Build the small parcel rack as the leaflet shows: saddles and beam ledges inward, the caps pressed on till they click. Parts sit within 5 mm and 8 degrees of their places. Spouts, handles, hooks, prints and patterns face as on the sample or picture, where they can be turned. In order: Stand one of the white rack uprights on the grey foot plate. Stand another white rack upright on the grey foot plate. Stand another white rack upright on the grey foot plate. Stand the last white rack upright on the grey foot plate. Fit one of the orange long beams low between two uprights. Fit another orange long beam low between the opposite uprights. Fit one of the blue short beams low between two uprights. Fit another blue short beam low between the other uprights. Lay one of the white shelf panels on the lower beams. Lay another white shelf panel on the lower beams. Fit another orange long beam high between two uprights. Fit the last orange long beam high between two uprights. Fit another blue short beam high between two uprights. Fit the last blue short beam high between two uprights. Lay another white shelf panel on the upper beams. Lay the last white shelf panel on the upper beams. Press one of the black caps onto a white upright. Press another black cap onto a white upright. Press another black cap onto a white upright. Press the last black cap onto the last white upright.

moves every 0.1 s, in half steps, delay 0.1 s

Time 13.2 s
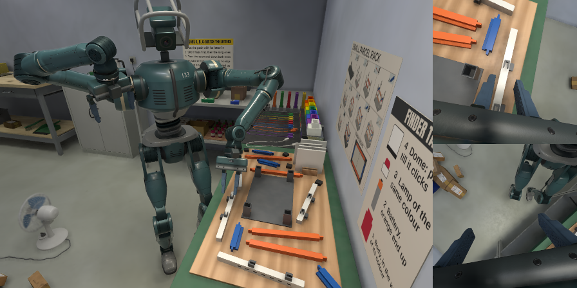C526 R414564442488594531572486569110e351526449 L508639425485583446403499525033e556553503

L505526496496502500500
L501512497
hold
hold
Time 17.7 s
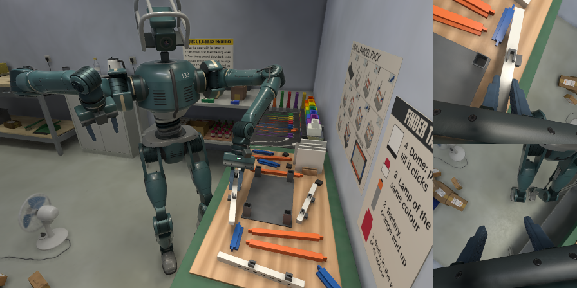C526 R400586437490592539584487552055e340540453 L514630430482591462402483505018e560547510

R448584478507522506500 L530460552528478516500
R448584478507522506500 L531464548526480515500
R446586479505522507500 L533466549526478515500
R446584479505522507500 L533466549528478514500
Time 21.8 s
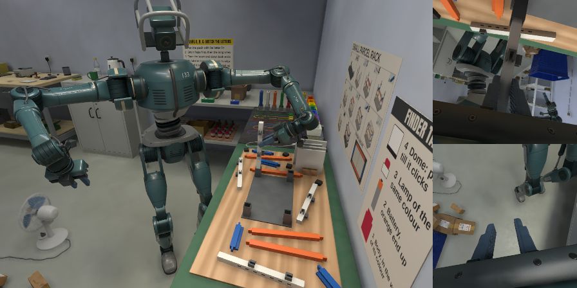C526 R375625428497586550598493519033e333554456 L543615481422557524471501404018e572555536

L500514500
L500506500
L500502500
hold
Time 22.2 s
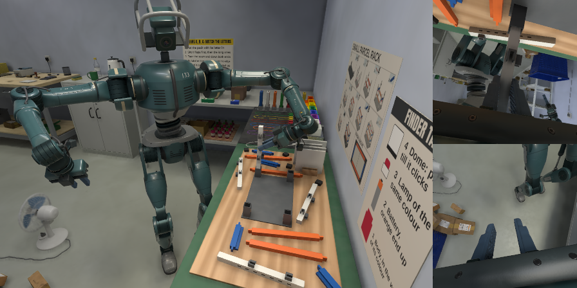C526 R375625428497586550598493519033e333554456 L543619481422557525471501404018e572557535

hold
L500500500500500500515
hold
hold
L500500500
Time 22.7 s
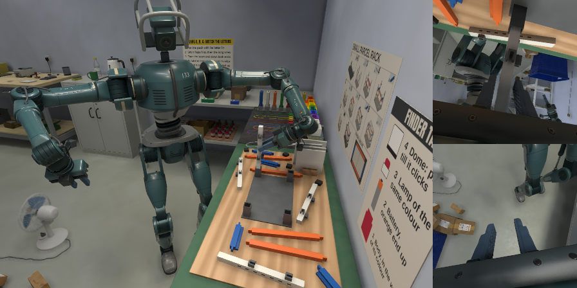C526 R375625428497586550598493519033e333554456 L543619481422557525471501404033e572557535

hold
hold
hold
hold
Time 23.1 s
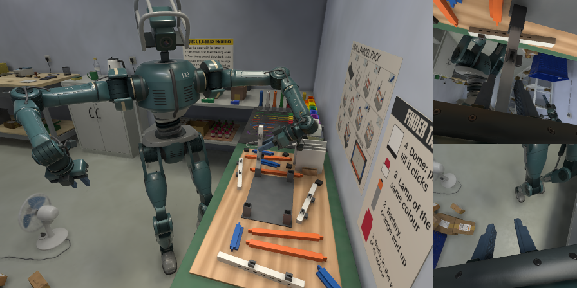C526 R375625428497586550598493519033e333554456 L543619481422557525471501404033e572557535

hold
hold
hold
hold
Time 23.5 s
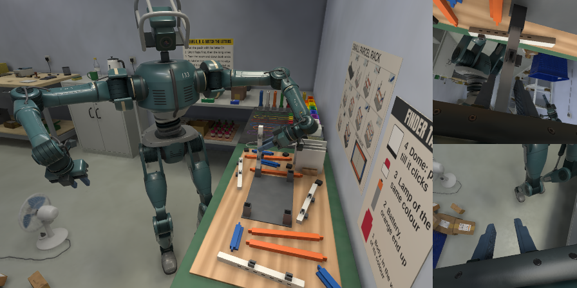C526 R375625428497586550598493519033e333554456 L543619481422557525471501404033e572557535

hold
hold
hold
hold
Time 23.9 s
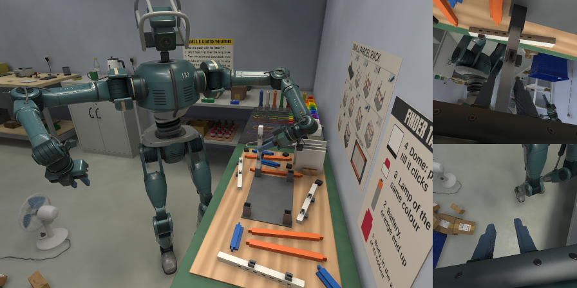C526 R375625428497586550598493519033e333554456 L543619481422557525471501404033e572557535

hold
L507496497
L515488494
L528478488
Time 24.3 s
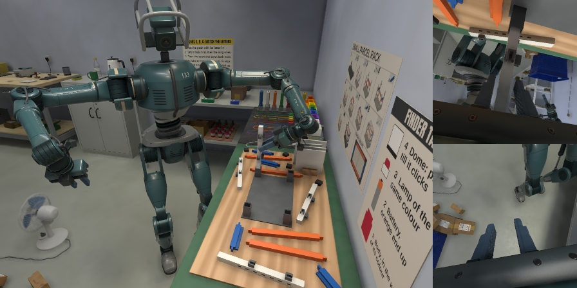C526 R375625428497586550598493519033e333554456 L544618480422557524471501404033e572557535

L538468478499496498500
L543460456498490496500
L539456438500484494500
L529454429501480493500
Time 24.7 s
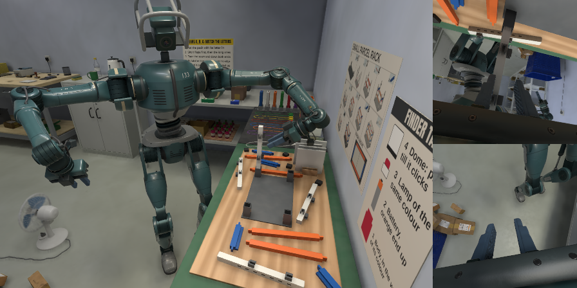C526 R375625428497586550598493519033e333554456 L553609471422559518478501402033e570555528

L514456429501476493500e485480463
L480468452499476492500
L446480479499480492500
L418488501500482494500
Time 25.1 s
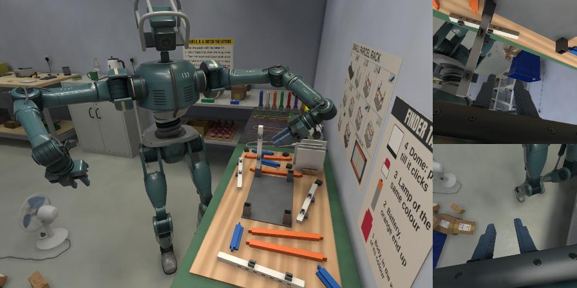C526 R375625428497586550598493519033e333554456 L549602461423564506494502400033e569550528

L402492510500482494500
L396494515500482494500e510480556
L395496518498482494500e507482549
L397496517498482494500e504488535
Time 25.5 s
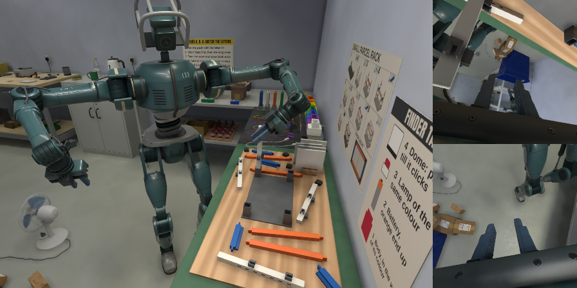C526 R375625428497586550598493519033e333554456 L530601463426567496506502400033e572547537

L397496517500482496500e501488523
L400504515500484496500e498484512
L407516515500486496500e499494498
L419536514501490497500e500510485
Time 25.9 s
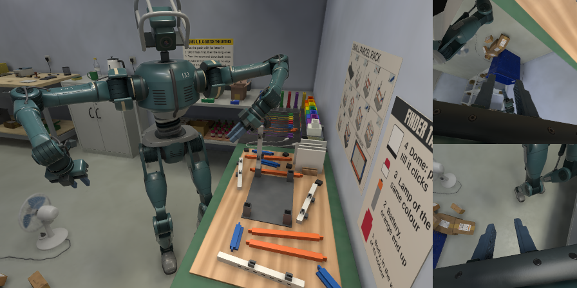C526 R375625428497586550598493519033e333554456 L506602467430570486521501402033e572543542

L436550512499496498500
L456546508
L474532504
L488518503
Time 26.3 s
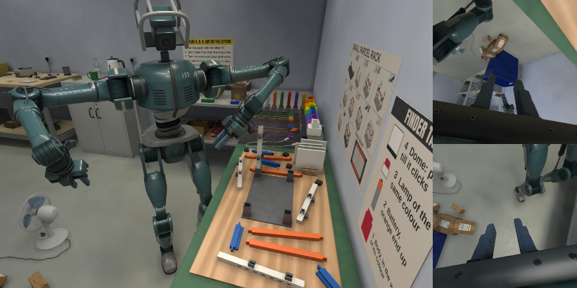C526 R375625428497586550598493519033e333554456 L495610469431571484522500403033e571545538

hold
hold
hold
B500499502
B501497507
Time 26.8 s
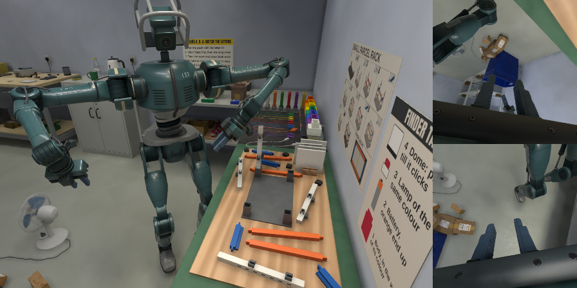C526 R375625428497586550598493519033e333554456 L494612469431571484522500403033e571546537

B501494515
B502491524
B504489532
B505486539
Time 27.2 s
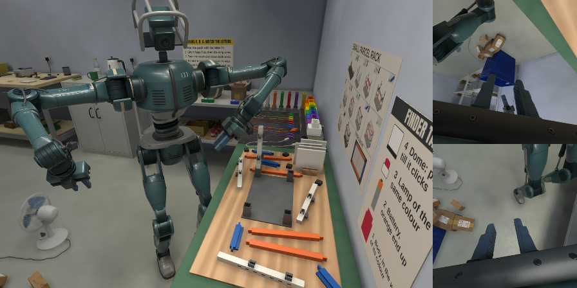C526 R380625422493586550596493525033e337554446 L496611471432571480529500404033e568546543

B505483547
B506481554
B507479559
B508477564
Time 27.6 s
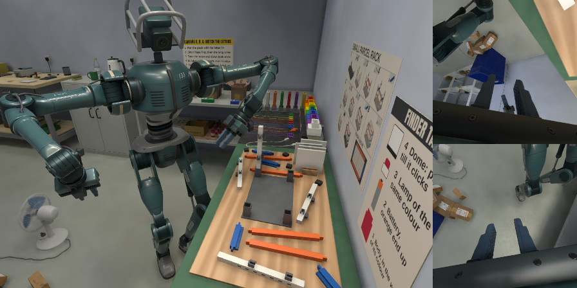C526 R392625410487586548592493538033e344554431 L500611474436571470542500409033e563546554

B509475569
B509474573
L500500500 B509473575
B510472578
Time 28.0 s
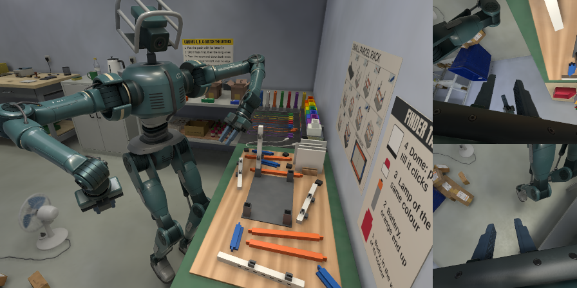C526 R413625394476586545582493557033e361554406 L505612481444571457560500420033e549546572

B511471581
B511471582
B510471582
B510471581
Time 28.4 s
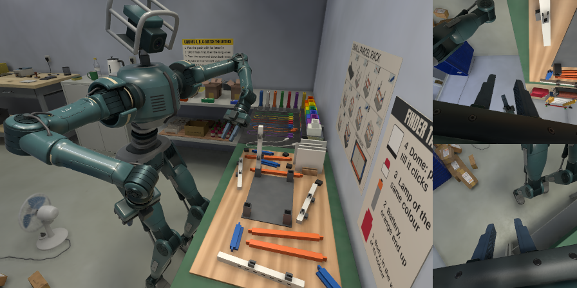C526 R444625382465586536563493577033e394554376 L509612490457571444580500440033e524546591

B510471580
B510473576
B510474574
B509476569
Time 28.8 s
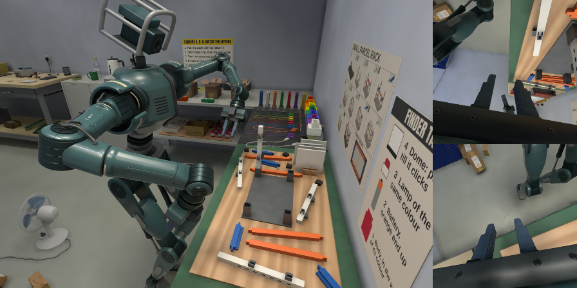C526 R469625378458586528545493589033e418554364 L510611498470571436591500458033e506546599

B507477563
B507479558
B506481554
B505483547
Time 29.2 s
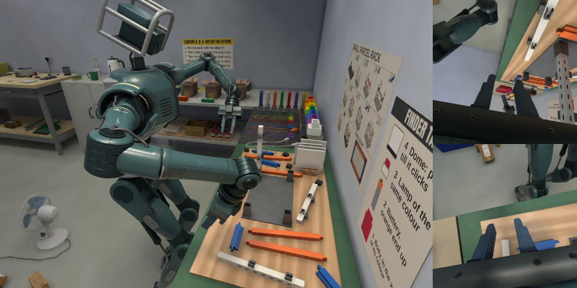C526 R495625380453586519526493596033e452554355 L510612506484571431598500478033e482546604

B505485540
B504488532
B503491524
B502494517
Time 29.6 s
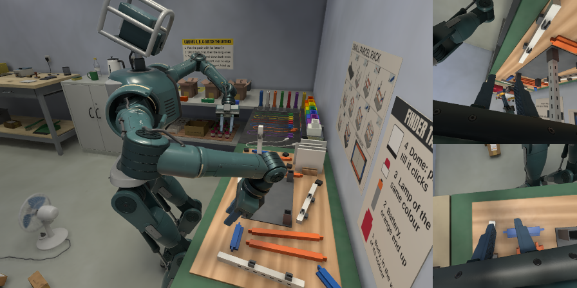C526 R507625383451586514515493599033e467554353 L509612509492571430599500488033e471546604

B501497508
hold
hold
hold
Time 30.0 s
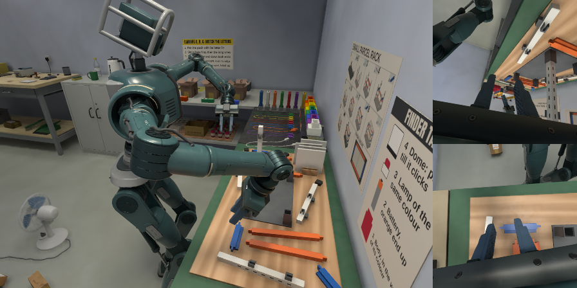C526 R509625383451586513514493599033e469554353 L509612510493571430599500490033e469546604

hold
R503508492499504503500
R505518481499510503500
R509536464498518505500e507516501
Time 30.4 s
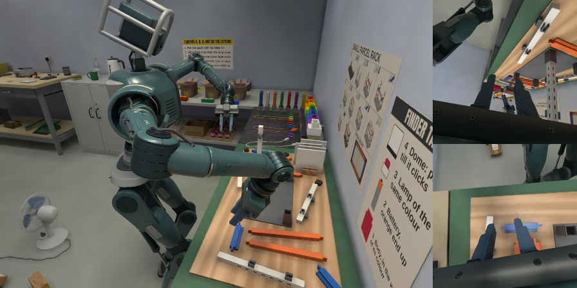C526 R509627381451586514518494598033e469554353 L509612510493571430599500490033e469546604

R514548451498526510500e518522506
R515554448496528510500e526518511
R513552453495524509500
R508542468498516505500
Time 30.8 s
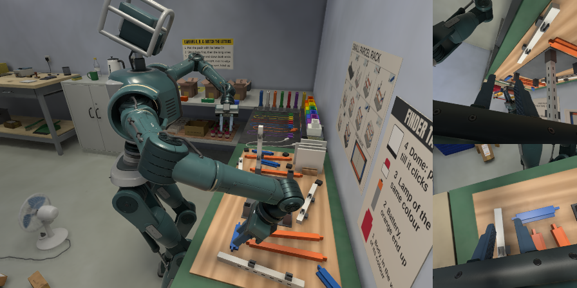C526 R512637372448583521535498594033e473557355 L509611510493571430599500490033e469546604

R505530485499508503500e512518508
R502518495e508516503
R501510497e503508501
hold
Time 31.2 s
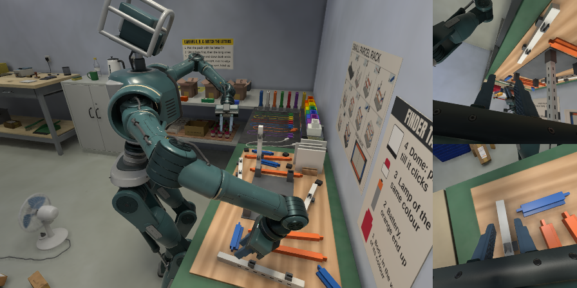C526 R513642368448582523540499592033e476561356 L509612510493571430599500490033e469546604

hold
R501500502
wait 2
R499506498
R497512499
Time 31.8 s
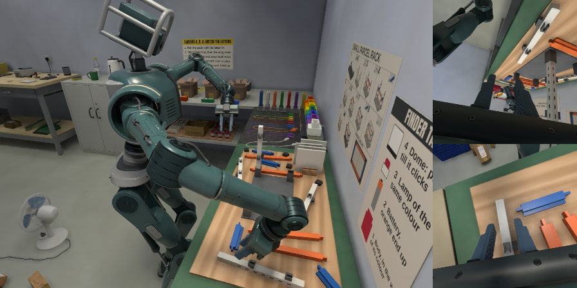C526 R513643368448582523540499592033e476561356 L509612510493571430599500490033e469546604

R497522497
R496530495500502500500
R498536496
R499536498
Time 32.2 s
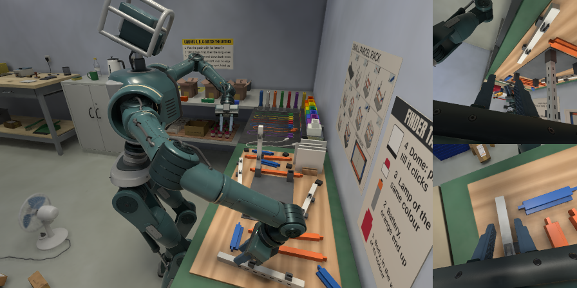C526 R512649367448582524541500591033e478564357 L509612510493571430599500490033e469546604

R500530500
R500522500500500500500
R500514500
hold
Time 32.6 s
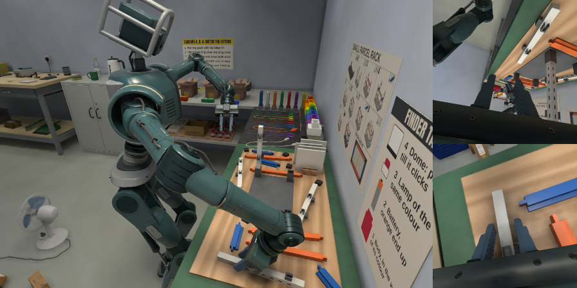C526 R512654367448582523541500591033e480566359 L509612510493571430599500490033e469546604

hold
R500500500500500500467
hold
hold
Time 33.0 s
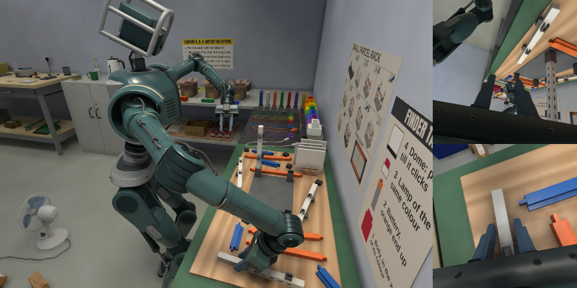C526 R512655367448582523541500591022e480566359 L509612510493571430599500490033e469546604

hold
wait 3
R500498500
R500494500
R500484500
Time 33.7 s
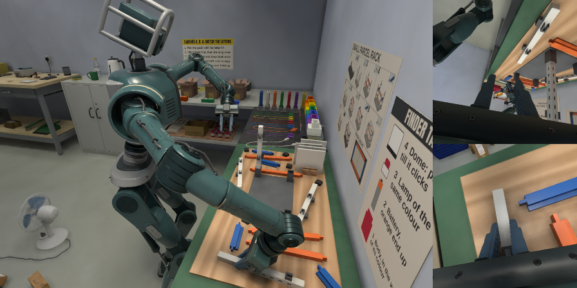C526 R512654367448582524541500591018e480566359 L509612510493571430599500490033e469546604

R500476500
R502470499
R501466497
R499472498
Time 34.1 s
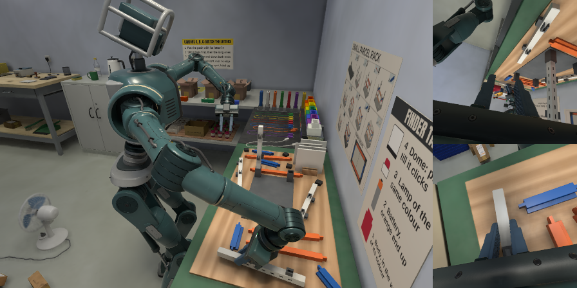C526 R512649367448582524541500591018e478564358 L509612510493571430599500490033e469546604

R500482500
hold
hold
hold
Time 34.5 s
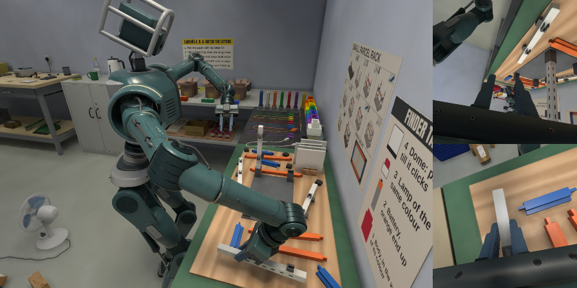C526 R512646367448582524541499591018e477563357 L509612510493571430599500490033e469546604

R508496510500496496500
R519492525502492490500
R536484546506488484500
R550480564510482478500
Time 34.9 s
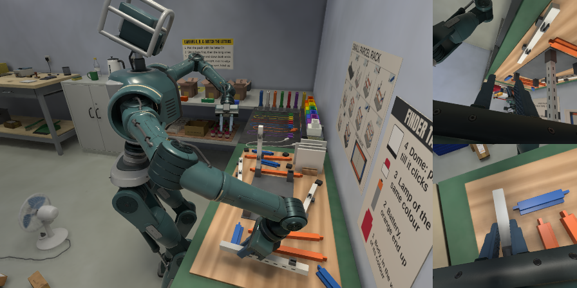C526 R515645371451584523537496593018e477562357 L509612510493571430599500490033e469546604

R560478572512480476500
R563476578513478473500
R563474578514478472500e526488515
R563474578513478473500e527486519
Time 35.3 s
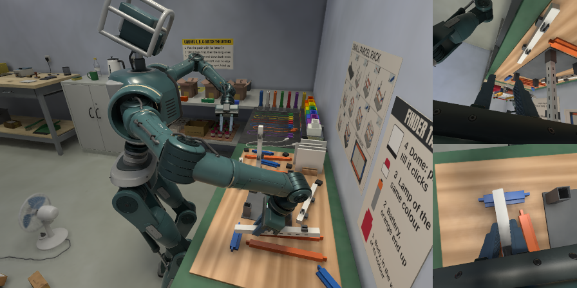C526 R528640387464590524519482597018e481561359 L509612510493571430599500490033e469546604

R560476577513478473500e527490519
R555480575512478471500e525494518
R550482573514478470500e519498514
R547482571514478472500e520498516
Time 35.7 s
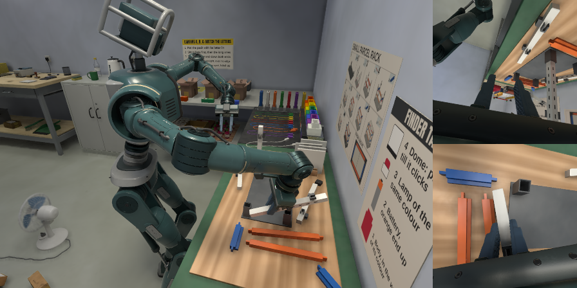C526 R541635403479594527498472596018e487559363 L509612510493571430599500490033e469546604

R544482570513478473500
R544484569513478473500
R543486567513478473500
R544484569514480472500
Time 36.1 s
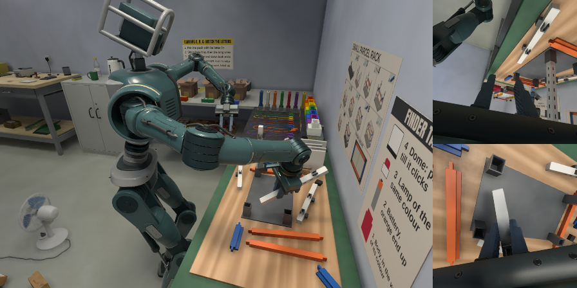C526 R553631421494594534472466590018e493559369 L509612510493571430599500490033e470546604

R542484569514480472500
R542482569512478471500
R541482567512478471500
R538484564513478473500
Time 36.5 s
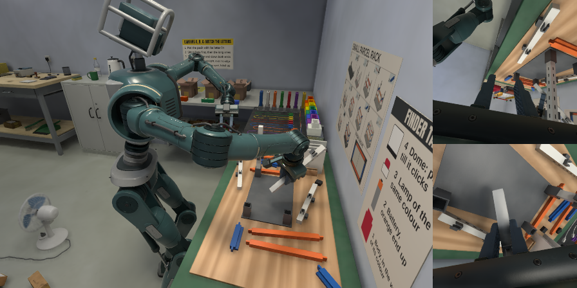C526 R563628436508590543451466580018e498560373 L509612510493571430599500490033e470546604

R532488556513478473500
R526488552514478472500
R522490547514480472500e508510510
R519490546514478472500
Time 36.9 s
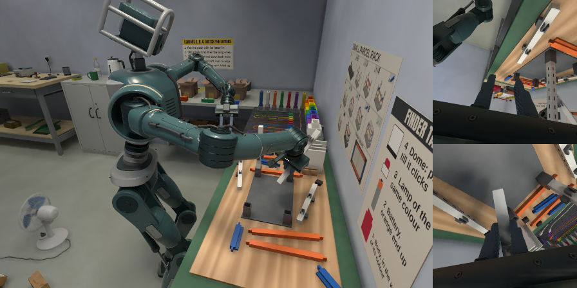C526 R569626447518583553432471567018e500563377 L509612510493571430599500490033e469546604

R516490543513478473500
R516490543513478473500
R516490543513480473500
R517490545514478472500
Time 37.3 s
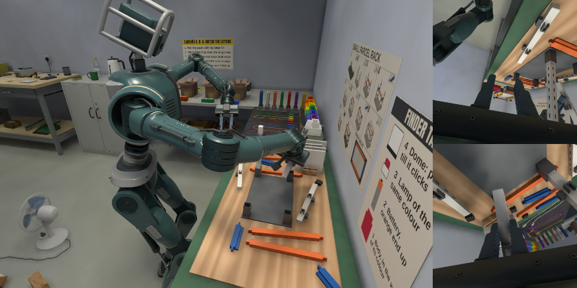C526 R572624456523574563418480554018e501566378 L509611510493571430599500490033e469546604

R517490545514478472500
R516490543513480473500
R514494538512482476500
R512498534511484480500
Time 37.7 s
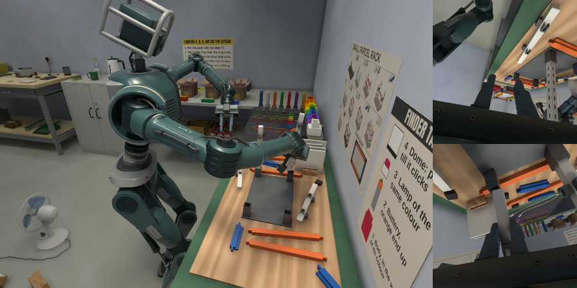C526 R576622466526563573408494538018e503573382 L509612510493571430599500490033e469546604

R507506523507488486500
R505512511503494492500
R502512504503498497500
R500508500
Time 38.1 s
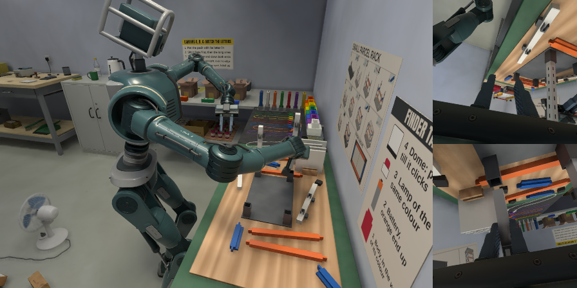C526 R578624470526557578405501531018e503579385 L509612510493571430599500490033e469546604

R500504500
hold
hold
hold
R499502498498500501500
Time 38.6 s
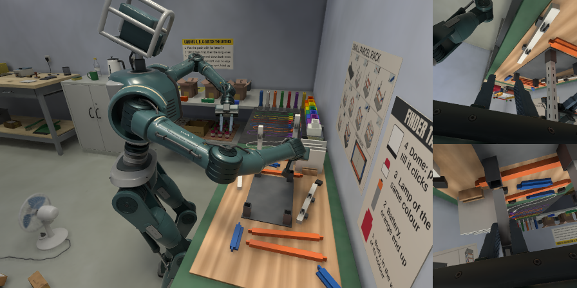C526 R578625470526557578405501531018e503580386 L509612510493571430599500490033e469546604

R501506497
R501510497
R501514497
R501516497499500498500
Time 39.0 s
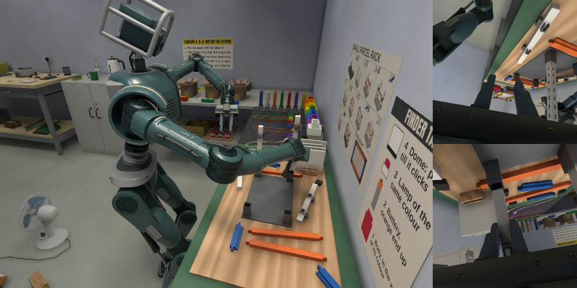C526 R578626469526558577405501531018e503580386 L509612510493571430599500490033e469546604

R499516498
R500520500
R500524500
R500532500
